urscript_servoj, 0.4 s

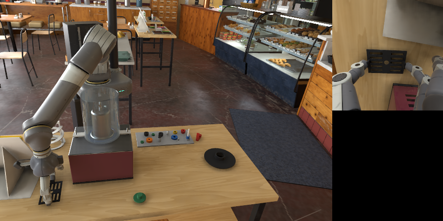R joints 12 58 -41 102 41 49 105, 449 -372 27, -2 0 -100, -94 35 2, 101, tips 0 -67 176, 30 117 163, 0 58 178, -30 111 168. Torso joints 773. Base. Camera 1279 -442 787, -70 54 -47, 58 81 6
servoj([0.2136, 1.0082, -0.7088, 1.7868, 0.7108, 0.8635, 1.8271])
rq_move(85)
set_thumb([0.000, -0.067, 0.176])
set_index([0.030, 0.117, 0.163])
set_middle([0.000, 0.058, 0.178])
set_ring([-0.030, 0.111, 0.168])
set_torso([0.773])
set_base([0.000, 0.000, 0.0000])

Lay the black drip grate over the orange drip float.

servoj([0.2066, 0.9962, -0.7188, 1.7904, 0.6962, 0.8758, 1.8311])
rq_move(111)
set_thumb([0.000, -0.059, 0.176])
set_index([0.030, 0.104, 0.172])
set_middle([0.000, 0.048, 0.178])
set_ring([-0.030, 0.108, 0.170])
set_base([0.000, 0.000, 0.0001])
